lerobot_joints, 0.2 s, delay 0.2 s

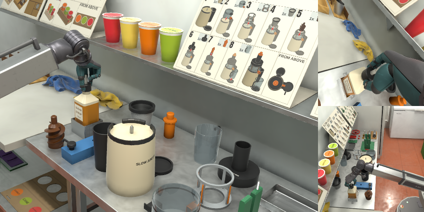R joints 14 107 232 23 -77 -37, 809 -103 197, 2 1 -100, 91 41 2, 35, tips 14 22 122, 25 70 124, 6 72 123, -9 31 79, -18 32 70. Torso joints 457. Base. Camera -112 -1040 711, 77 49 -41, 56 -83 6
{"j1.pos": 14.0, "j2.pos": 107.0, "j3.pos": 232.2, "j4.pos": 23.2, "j5.pos": -76.6, "j6.pos": -37.4, "grip.pos": 37, "thumb_x.pos": 14.5, "thumb_y.pos": 21.7, "thumb_z.pos": 121.9, "index_x.pos": 24.5, "index_y.pos": 70.5, "index_z.pos": 123.6, "middle_x.pos": 6.5, "middle_y.pos": 72.4, "middle_z.pos": 122.9, "ring_x.pos": -8.9, "ring_y.pos": 31.5, "ring_z.pos": 78.7, "little_x.pos": -18.1, "little_y.pos": 32.3, "little_z.pos": 70.0, "t1.pos": 457.2, "forward.pos": 0.0, "left.pos": 0.0, "turn_left.pos": 0.0}

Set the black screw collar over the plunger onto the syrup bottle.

{"j1.pos": 5.9, "j2.pos": 107.7, "j3.pos": 205.8, "j4.pos": -12.6, "j5.pos": -72.2, "j6.pos": 21.6, "grip.pos": 19, "thumb_x.pos": 17.3, "thumb_y.pos": 42.9, "thumb_z.pos": 115.7, "index_x.pos": 22.5, "index_y.pos": 55.6, "index_z.pos": 120.6, "middle_x.pos": 5.5, "middle_y.pos": 61.3, "middle_z.pos": 119.9, "ring_x.pos": -8.8, "ring_y.pos": 29.8, "ring_z.pos": 72.0, "little_x.pos": -16.0, "little_y.pos": 31.2, "little_z.pos": 63.1, "t1.pos": 457.2, "forward.pos": 0.0, "left.pos": 0.0, "turn_left.pos": 0.0}
